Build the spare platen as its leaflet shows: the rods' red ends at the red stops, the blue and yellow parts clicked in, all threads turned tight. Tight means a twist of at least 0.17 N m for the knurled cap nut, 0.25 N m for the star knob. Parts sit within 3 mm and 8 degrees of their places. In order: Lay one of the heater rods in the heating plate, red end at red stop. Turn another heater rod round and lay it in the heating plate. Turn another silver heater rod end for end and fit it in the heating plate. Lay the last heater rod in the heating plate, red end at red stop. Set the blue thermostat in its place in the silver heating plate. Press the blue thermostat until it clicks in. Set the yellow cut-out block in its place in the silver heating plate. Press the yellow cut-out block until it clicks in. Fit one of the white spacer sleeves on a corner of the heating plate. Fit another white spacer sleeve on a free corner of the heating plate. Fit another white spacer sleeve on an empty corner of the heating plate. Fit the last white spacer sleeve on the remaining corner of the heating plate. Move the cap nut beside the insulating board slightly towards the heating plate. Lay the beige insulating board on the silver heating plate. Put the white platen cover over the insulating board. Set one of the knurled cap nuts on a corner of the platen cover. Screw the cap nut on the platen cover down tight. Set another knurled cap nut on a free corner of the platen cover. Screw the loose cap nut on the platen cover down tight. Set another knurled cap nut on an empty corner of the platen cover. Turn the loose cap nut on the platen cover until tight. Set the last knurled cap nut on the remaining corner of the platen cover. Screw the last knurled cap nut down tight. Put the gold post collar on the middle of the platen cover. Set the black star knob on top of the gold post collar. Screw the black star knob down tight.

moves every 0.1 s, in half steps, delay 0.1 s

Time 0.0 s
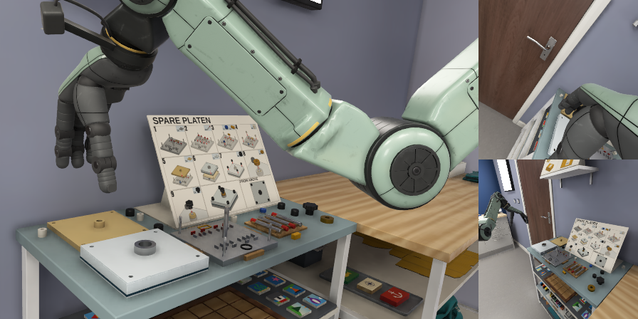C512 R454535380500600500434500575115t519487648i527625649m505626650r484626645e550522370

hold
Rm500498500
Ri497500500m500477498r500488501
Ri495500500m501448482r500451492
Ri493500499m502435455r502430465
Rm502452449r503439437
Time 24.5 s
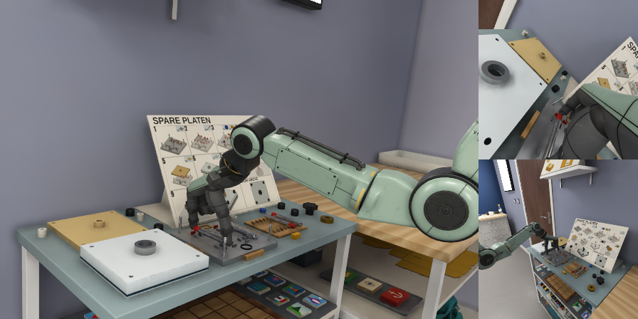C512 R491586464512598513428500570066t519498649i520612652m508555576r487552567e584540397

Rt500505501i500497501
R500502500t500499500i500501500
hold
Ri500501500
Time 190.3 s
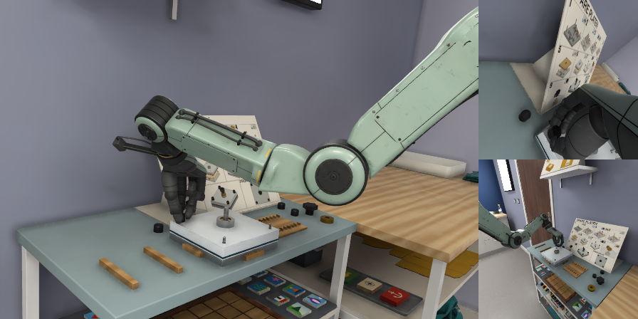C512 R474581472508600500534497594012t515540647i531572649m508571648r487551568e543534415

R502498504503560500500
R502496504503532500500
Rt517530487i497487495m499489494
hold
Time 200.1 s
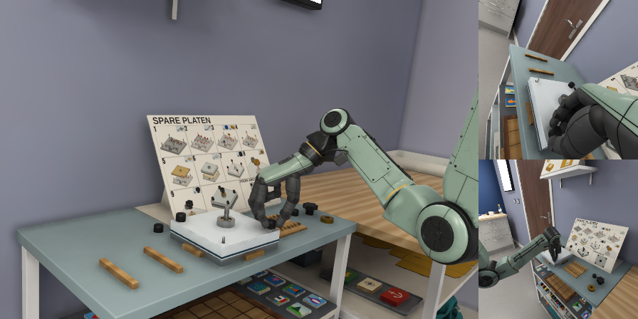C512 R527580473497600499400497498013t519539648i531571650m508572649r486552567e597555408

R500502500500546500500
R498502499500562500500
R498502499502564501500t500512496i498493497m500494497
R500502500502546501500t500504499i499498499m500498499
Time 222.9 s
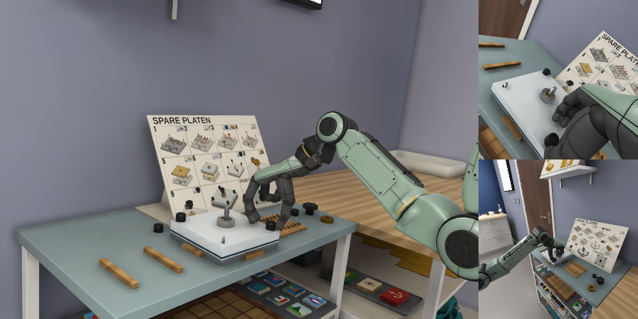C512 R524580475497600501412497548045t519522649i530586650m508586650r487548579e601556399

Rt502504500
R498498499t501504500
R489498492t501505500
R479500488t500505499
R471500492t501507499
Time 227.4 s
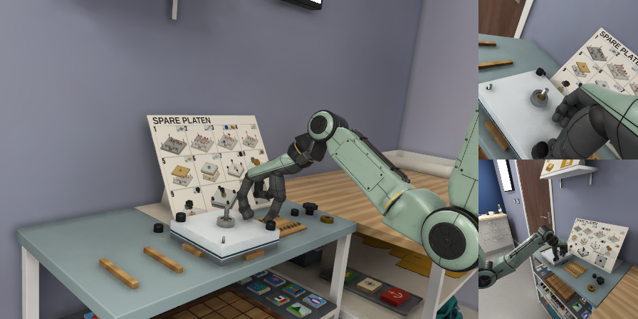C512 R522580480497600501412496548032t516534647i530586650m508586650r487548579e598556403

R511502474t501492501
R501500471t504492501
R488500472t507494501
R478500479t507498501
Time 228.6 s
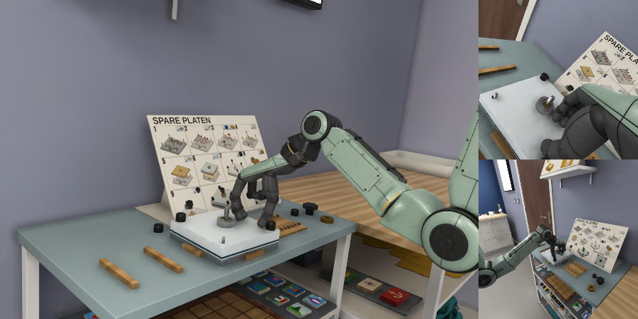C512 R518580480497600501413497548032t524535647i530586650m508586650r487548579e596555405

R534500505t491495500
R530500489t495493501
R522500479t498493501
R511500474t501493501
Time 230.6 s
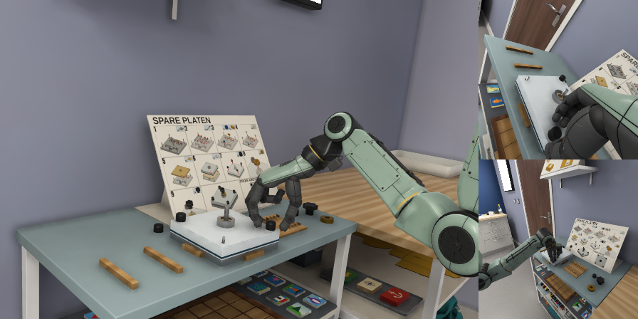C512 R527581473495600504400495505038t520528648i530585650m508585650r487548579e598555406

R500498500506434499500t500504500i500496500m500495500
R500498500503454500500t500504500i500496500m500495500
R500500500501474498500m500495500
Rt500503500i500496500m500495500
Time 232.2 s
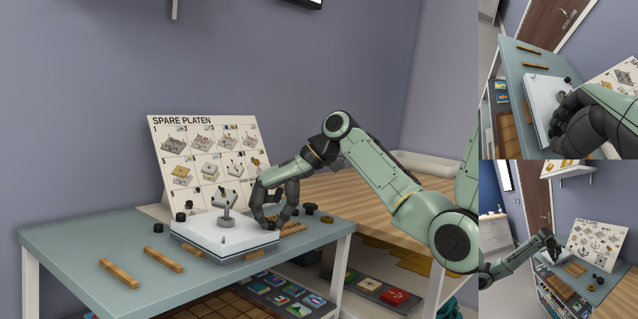C512 R527581473499600507403497522012t512540647i531570648m507571649r487548575e601556398

R500496503502564501500t515529489i497489496m500484493r500500497
R500496503502564501500t518532488i497488496m499483492r500501497
R500498503502564501500t515532487i497487495r500501497
R500498503501562498500m498483491r500501497
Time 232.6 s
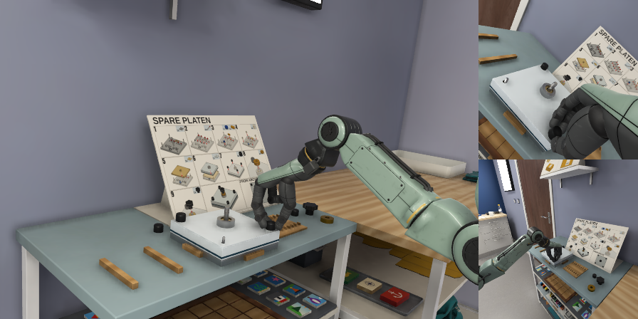C512 R527581473501600507424496565011t513540648i532570649m509571650r487549571e606556393

R500498503501562498500t515532487r500501498
R500498503500564500500
R500498503500568500500t516532487r499502499
R502498504500572497500
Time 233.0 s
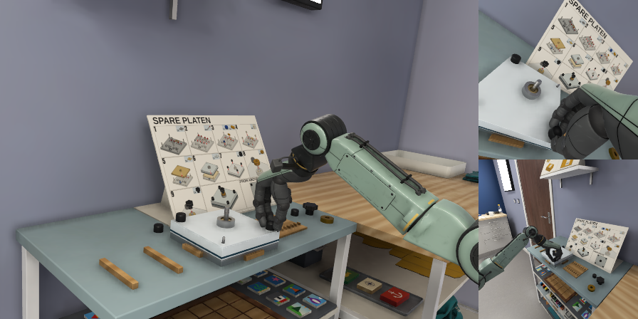C512 R527581473504600506463496593011t513540647i532569649m508571649r487550569e603556395

R503498502500570497500t517533486
R503496502500548497500
Rt519533486i496487495m499483491
hold
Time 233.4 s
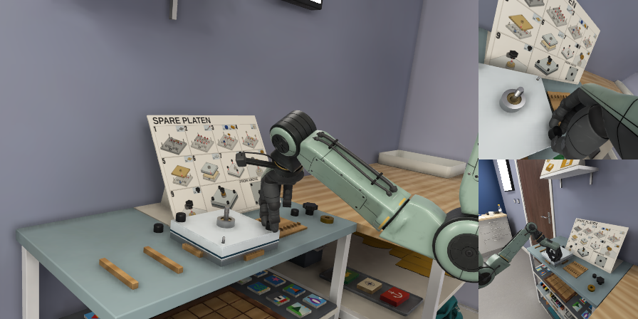C512 R527581473506600504501496600010t512540647i532569649m508571649r486552568e596556399

hold
Rt512519494i498493497m500490496
R502498501t501502500i500499500m500499500
Rt500499500i500501500m500501500
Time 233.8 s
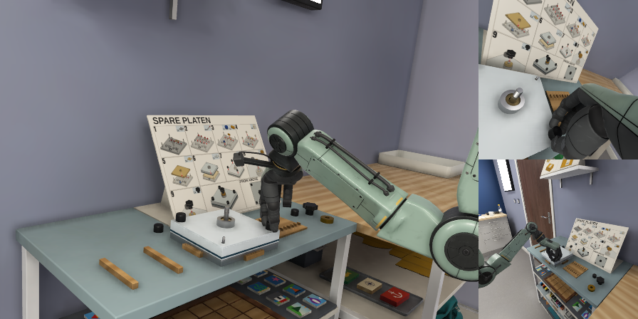C512 R527581473506600504501496600011t513540648i532569649m507571650r486552568e596556399

R503494502t500501500i500501500
R503478500t501501499
R502462501
R505454514t501498499i500503500m500504500
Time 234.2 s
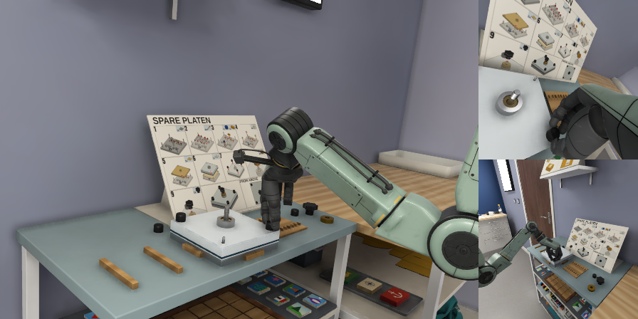C512 R527576473507600504502496600013t512539647i532571649m507571649r486552568e594556401

R514458532499496502500t503493501i500509501m501508501r500498505
R523482564499492502500t505490501i499513501m501511500r501497508
R534506593499490502500t505491501m501510500r501497508
R541516611499490504500t504494501r500499506
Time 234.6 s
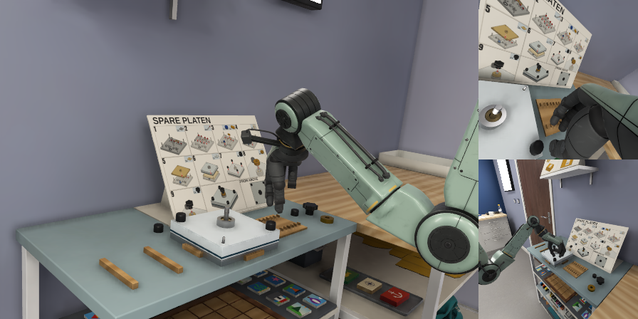C512 R531571484506600503499497600030t516531648i531581650m508580650r487549574e592555405

R545520619499488504500i500502500r500500504
R547522620500488503500i500501500r500500503
R547522620502488504500t501500500
R544520620504488505500
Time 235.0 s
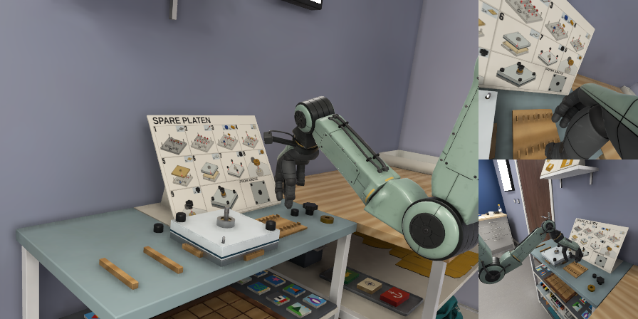C512 R541575509503600502490498599039t519527649i531584650m508585650r487548579e591553415

R543522618504488505500
R537524599503490502500
R529528575502494501500
R516530543502496501500
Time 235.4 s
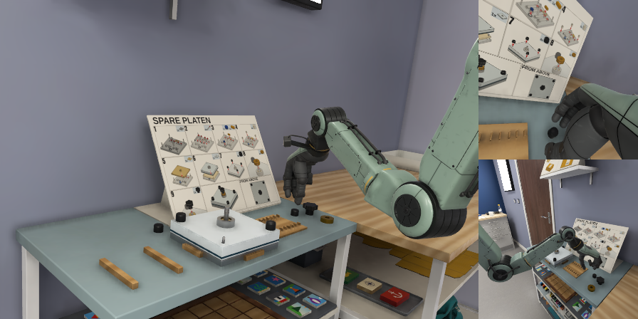C512 R549580533500600503481497598038t519527649i531584650m508585650r487548579e591550428

R506528516
R500518503
hold
hold
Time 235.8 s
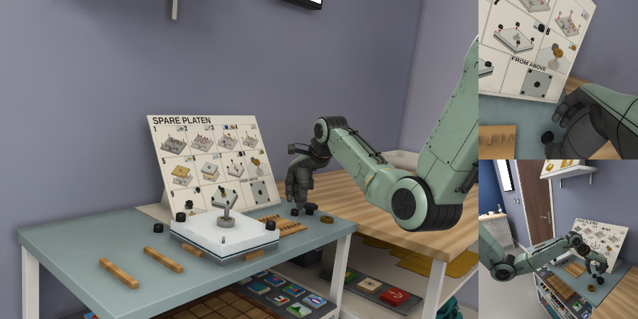C512 R551585537499600503480497598038t519527649i531585650m508585650r487548579e591550428

hold
R500516500502500501500
R500530500t500502500i500499500m500499500
R501532498t500505500i500495500m500495500
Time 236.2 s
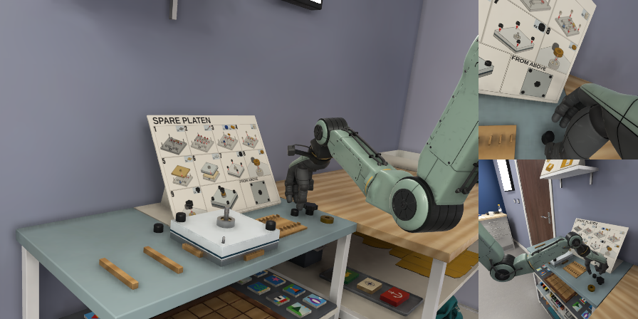C512 R551587537499600504480496598038t519527649i531584650m508585650r487548579e592550427

R501528498t500505500
R500516500t500505500i500495500m500495500
Rt500504500i500495500m500495500
R500504500t500505500i500495500m500495500
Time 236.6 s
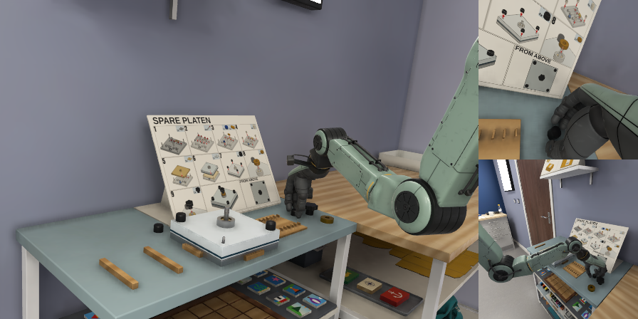C512 R551591537499600504480496598028t519532649i531579650m508580650r487548579e592550427

Rt500505500i500495500m500495500
Rt500506500i500495500m500495500
Rt500506499i500495500m500495500
Rt500507499i500495500m500495500
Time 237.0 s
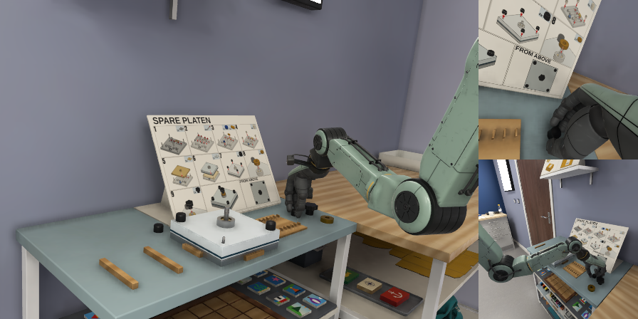C512 R551591537499600504480496598019t519535649i531573650m508573650r487548579e592550427

Rt500503499i500499500m500499500
Rt501510497i499497498m500498498r500500499
Rt501517495i498494497m499495497r500500497
Rt502522493i498491496m499492496r500500496
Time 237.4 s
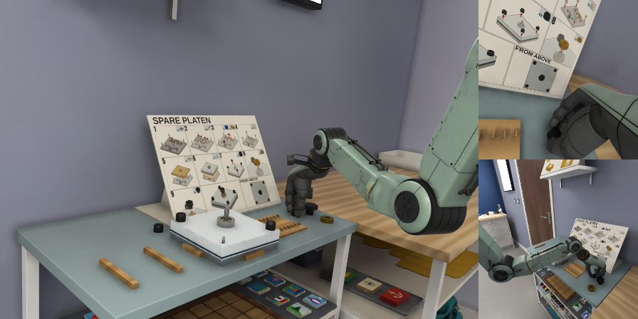C512 R551592537499600504480496598016t519537649i531572650m508572649r487548579e592550427

Rt502520494i498490497
Rt502518495r500500497
Rr500500497
Rr500500497
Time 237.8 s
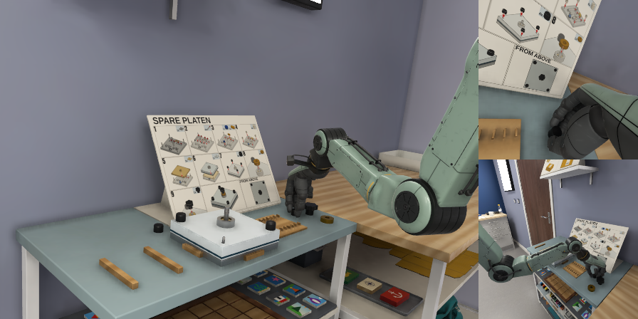C512 R551592537499600504480496598014t519539648i531572650m507571649r487548575e592550427

Rr500501497
R500500500r500501497
R498486499
R497468498500496500500r500501497
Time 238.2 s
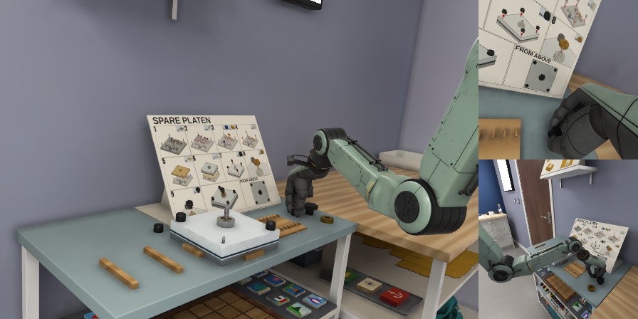C512 R551591537499600504480496598014t519539648i531572650m507571649r487549571e592550427

R489456492500484500500
R478456482498470499500
R464468471498452499500r500502499
R450480464498436499500
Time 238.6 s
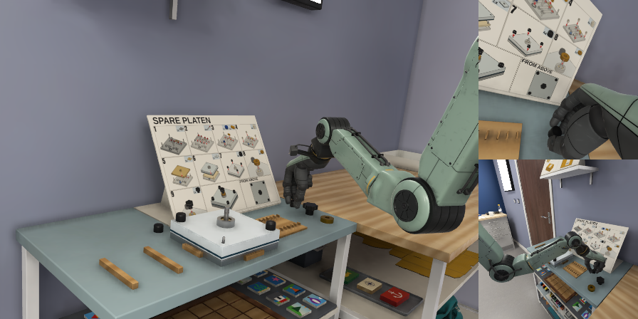C512 R547582534499600503464496593014t519539648i531572650m507571649r487550568e592550428

R445484460497428500500
R443484459497426500500
R445486460497426500500
R444486457497426500500
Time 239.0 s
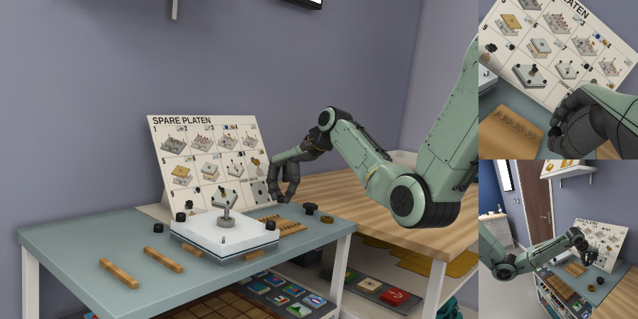C512 R535579525499600502421498561014t520539648i531572650m507571649r487552568e590548433

R444484457497426500500
R443484459496426502500
R443484459496426502500
R443486459497428500500
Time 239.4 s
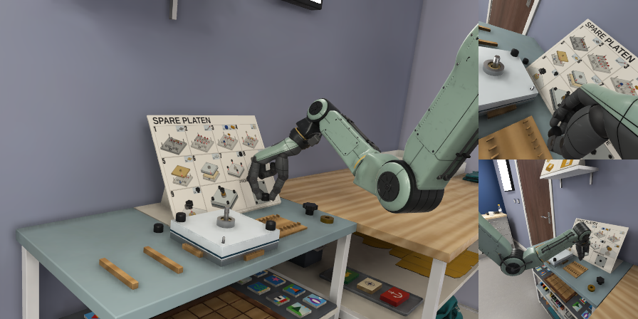C512 R523576516498600500400498510014t520539648i531572650m507571649r487552568e584542443

R443486459497428500500
R444484457496426502500
R444484457498426503500
R445486460498430503500t501517494i498489496
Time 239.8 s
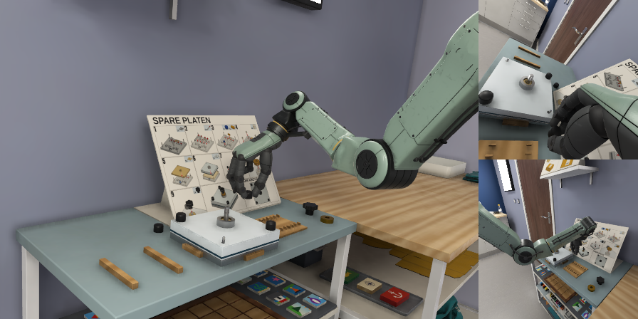C512 R511573507498600498410497455014t520539648i531572650m507571649r487552568e573533452

R453494466498440503500
R465504473499454502500
R482516484500474500500
R492520494498490499500
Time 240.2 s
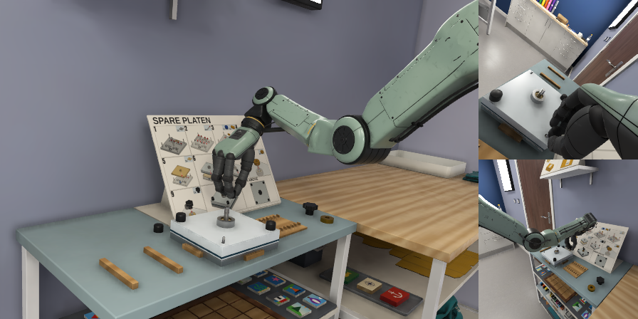C512 R501572500498600497436496423014t519539648i531572650m507571649r487552568e564525457

R498514499
hold
hold
hold
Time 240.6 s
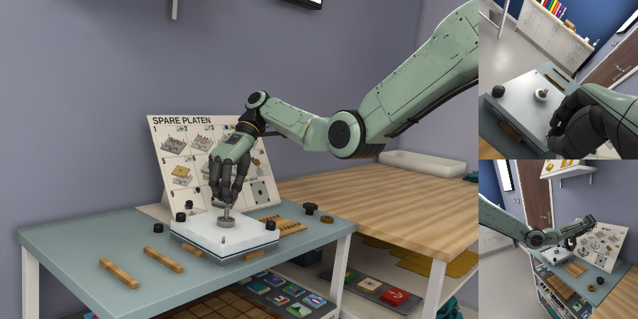C512 R501575500498600496438496422014t519539648i531572650m507571649r487552568e564524457

R501508498500500503500
R501516498
R501518498
R501514498
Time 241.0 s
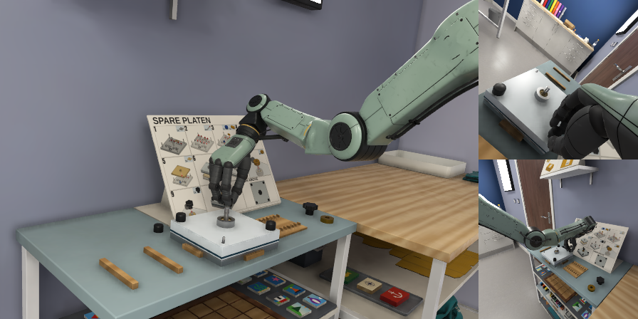C512 R501578499497600496438495422014t519539648i531572650m507571649r487552568e564525457

R500508500
R500502500
hold
hold
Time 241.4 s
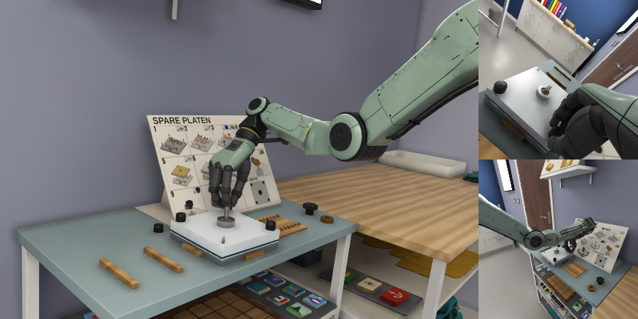C512 R501579499497600496438495422014t519539648i531572650m507571649r487552568e564525457

R500504500
R500506500
R500504500
R501500498500504500500
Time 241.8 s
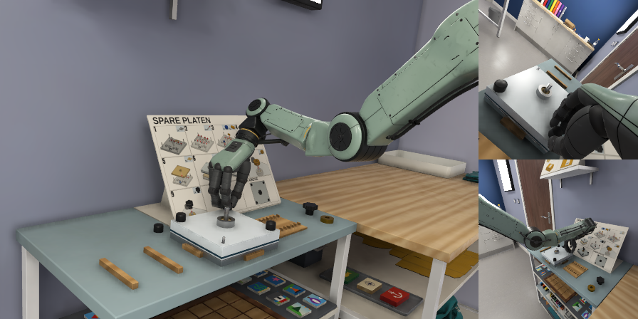C512 R501580499497600496438495422013t519539648i531571649m507571649r487552568e564525457

R501500498502524501500
R501500498500546500500
R501500498500560500500
R501502498500564500500t501513497i499493498m500494498
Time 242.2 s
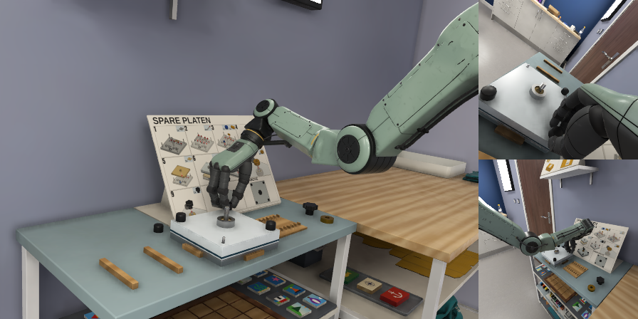C512 R501580499496600497417495444013t518539648i531571649m507571649r487552568e570533450

R501500498502546501500t500504499i500497499m500498499
R501500498502522501500t501500500i500501500m500501500
Rt501499500
R500502500i499501500
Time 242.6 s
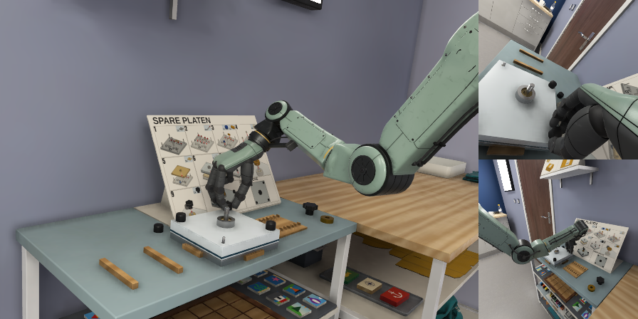C512 R501580499495600498407495464017t517537648i531572649m507573650r487552568e574539444

Rt501499500i500501500m500501500
Rt501497500i500503500m500503500
Rt501493500i500509500m500509500r500499503
Rt501489500i500513500m500512500r500499506
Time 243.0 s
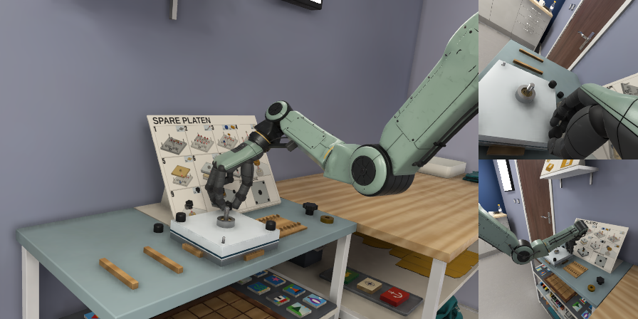C512 R501580499495600498407495463027t519532648i531578650m507579649r487551569e574539444

Rt501493500i500510500m501509500r500499506
Ri500505500r500499507
R498498496r500498505
R484498484r500498505
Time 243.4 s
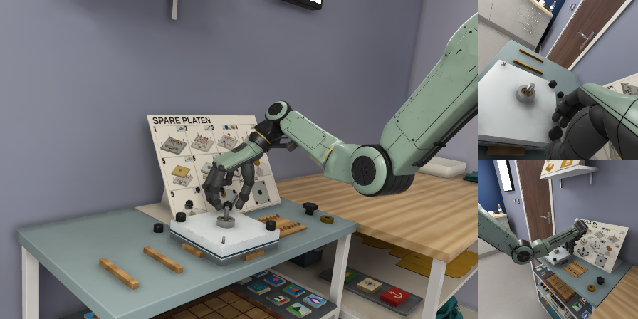C512 R501580499495600498407495463040t519527648i531586650m508586649r487550577e574539444

R471498472500500497500
R469498471
R474498479
R473500490t500507499
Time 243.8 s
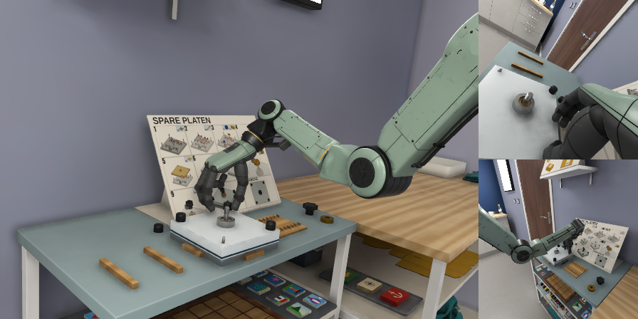C512 R495580493497600498407497464047t522520649i531586650m508586649r487548579e572539441

R470500501t498509499
R471500513502500501500t496511499
R477500525t492510499
R491500533t490505499
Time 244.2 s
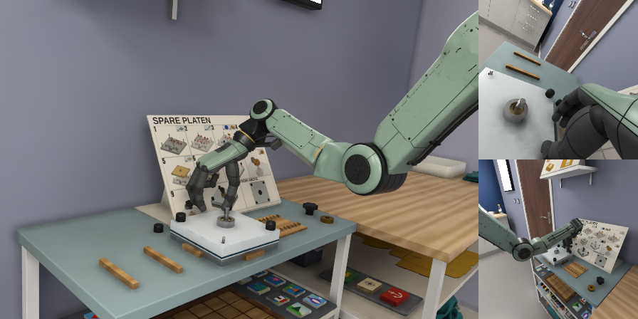C512 R490580494497600498407497464034t526532648i531586650m508586649r487548579e569537443

R505500534t490499500
R518500526t493495501
R526498516t496492501
R528500503t499491501
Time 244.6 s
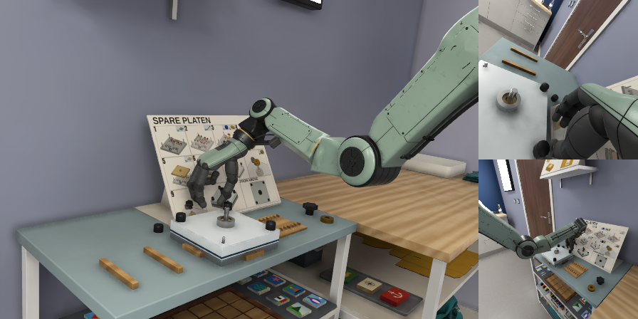C512 R494579500496600499407496464033t513533647i531586650m508586649r487548579e569535446

R527502493t502491501
R522502484t506491502
R516502474t509493502
R503500472t510497501
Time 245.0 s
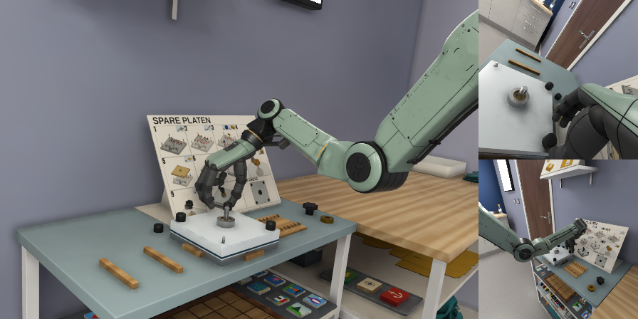C512 R497579497496600499407496464045t514521649i531586650m508586649r487548579e572538443

R490500473t509502500
R480500480t506505500
R474500489t504507500
R473500503t501509499
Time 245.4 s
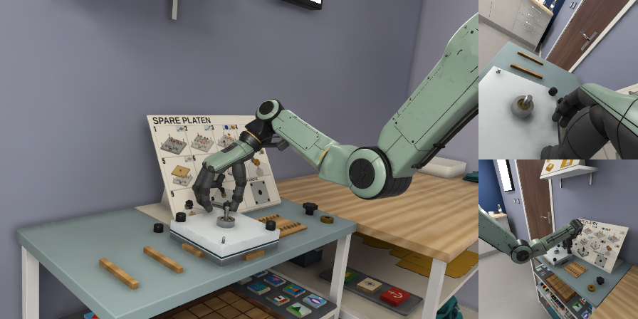C512 R494580493497600499407497464046t526520650i531586650m508586649r487548579e571539441

R473502513t498510499
R481500523t494509499
R491500530t491505499
R504500532t489500500
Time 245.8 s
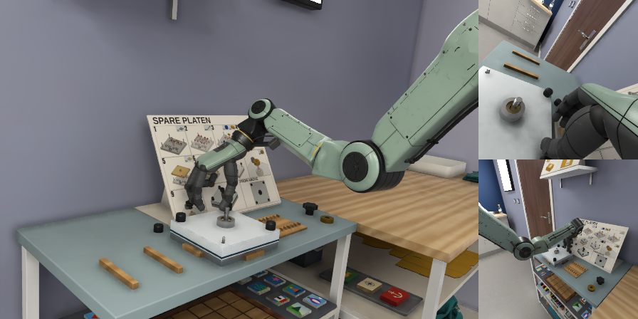C512 R490579496497600499407497464032t527535648i531586650m508586649r487548579e568536444

R517502527t488495500
R526500519t490490501
R531502508t494487502
R529502494t499487502
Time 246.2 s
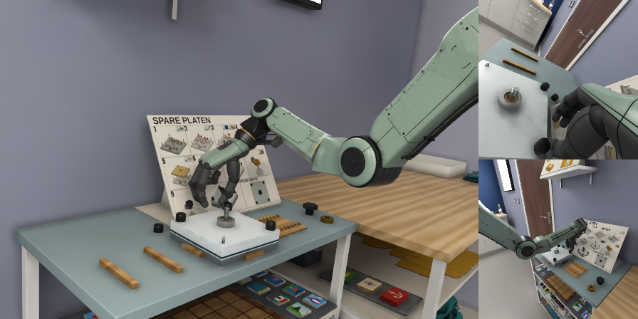C512 R494579500496600499407496464033t512534647i531586650m508586649r487548579e570536446

R524502483t503488502
R515502476t507491502
R503502472t509496501
R490500476t507501501
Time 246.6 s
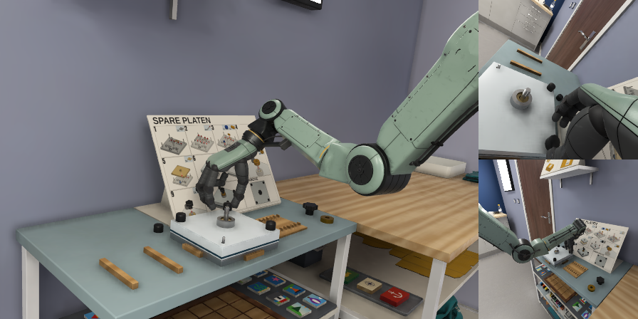C512 R497579496496600499407496464048t516518649i531586650m508586649r487548579e572539442

R482500480t506505500
R474500491t503507500
R472502502t502510499
R473500513t498512499
